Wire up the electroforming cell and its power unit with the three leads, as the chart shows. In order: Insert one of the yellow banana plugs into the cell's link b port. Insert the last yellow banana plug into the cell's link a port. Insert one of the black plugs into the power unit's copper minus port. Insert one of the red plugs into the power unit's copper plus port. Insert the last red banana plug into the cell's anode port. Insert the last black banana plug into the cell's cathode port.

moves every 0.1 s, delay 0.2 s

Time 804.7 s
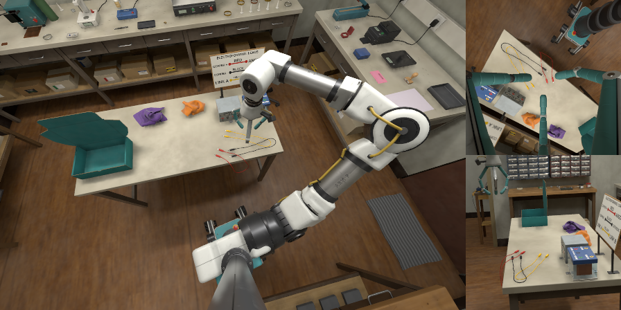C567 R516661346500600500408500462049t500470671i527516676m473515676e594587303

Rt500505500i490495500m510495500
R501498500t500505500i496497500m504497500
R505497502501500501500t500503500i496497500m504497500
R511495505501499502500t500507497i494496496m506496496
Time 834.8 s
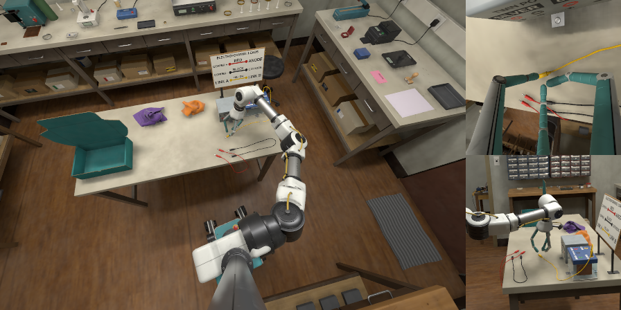C567 R494743394473594479589516457020t500482699i512507667m485509700e571683341

R499510498
hold
hold
hold
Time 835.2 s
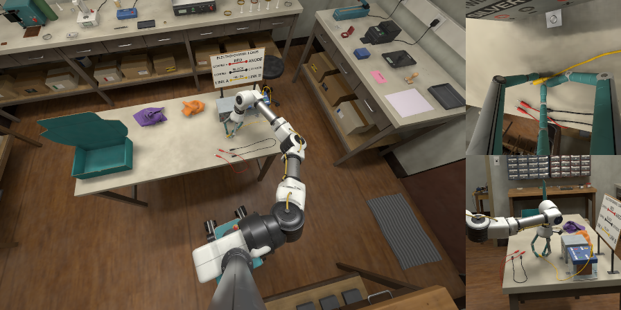C567 R494747394473594479589516457020t500482699i512507667m485509700e571685341

Rm500499500
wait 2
R500497499m501499499
R500495499
R500495499500501500500m501500500
Rm499501500
R500499498
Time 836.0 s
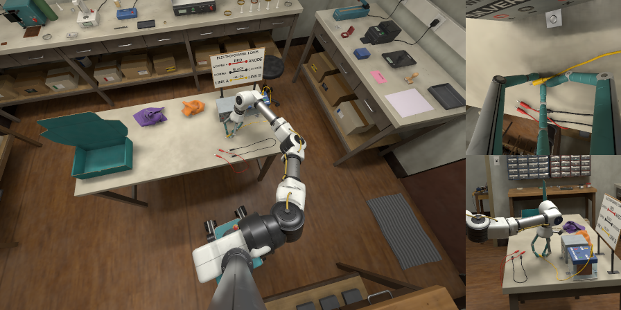C567 R494747394473594480589516457019t500482699i512507667m485508699e571685341

R500501498m499501500
hold
hold
hold
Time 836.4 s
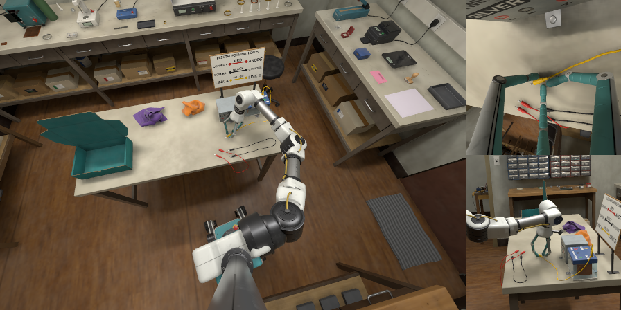C567 R494747394473594480589516457020t500482699i512507667m485509699e572685341

R499499499
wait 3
R500497499
R500496499
hold
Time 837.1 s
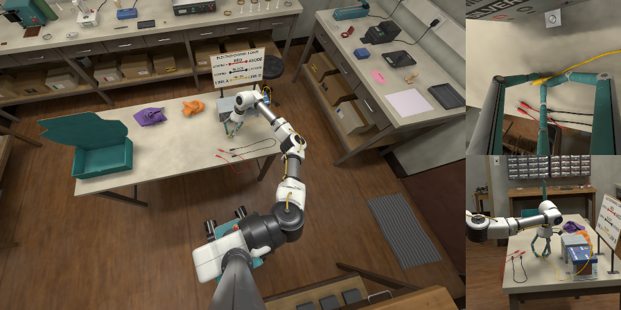C567 R494747394473594480589516457020t500482699i512507667m485509699e571685341

R499497498
R499499498
R499501498
hold
hold
